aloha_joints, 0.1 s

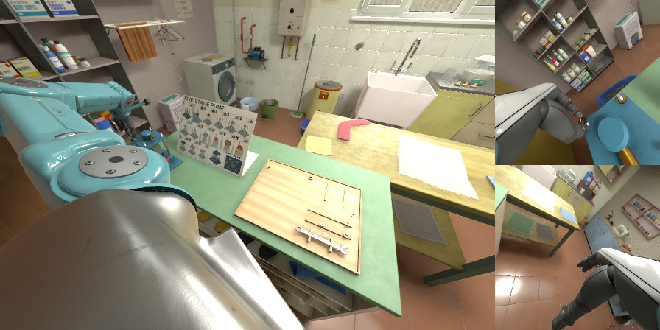R joints 94 102 -82 129 -110 70 -135, 371 -450 1142, 0 0 -100, 97 -24 0, 96, tips 15 -12 123, 21 106 124, 4 106 125. L joints 76 115 -100 65 69 -57 78, 51 859 1044, 0 0 -100, 41 -91 0, 5, tips 16 -32 124, 16 -59 125, 7 -45 63. Torso joints 399. Base. Head 53 45. Camera 89 65 1458, 43 57 -70, 80 -60 0
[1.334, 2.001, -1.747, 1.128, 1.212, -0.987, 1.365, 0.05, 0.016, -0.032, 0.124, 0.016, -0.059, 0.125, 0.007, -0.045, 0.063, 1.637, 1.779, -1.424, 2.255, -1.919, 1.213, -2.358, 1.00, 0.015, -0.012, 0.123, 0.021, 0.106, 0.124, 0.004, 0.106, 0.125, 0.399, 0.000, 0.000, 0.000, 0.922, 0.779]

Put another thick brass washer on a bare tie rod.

[1.334, 2.002, -1.746, 1.128, 1.212, -0.987, 1.365, 0.00, 0.017, -0.041, 0.122, 0.017, -0.050, 0.122, 0.007, -0.045, 0.063, 1.637, 1.779, -1.424, 2.255, -1.919, 1.213, -2.358, 1.00, 0.015, -0.012, 0.123, 0.021, 0.106, 0.124, 0.004, 0.106, 0.125, 0.399, 0.000, 0.000, 0.000, 0.922, 0.779]
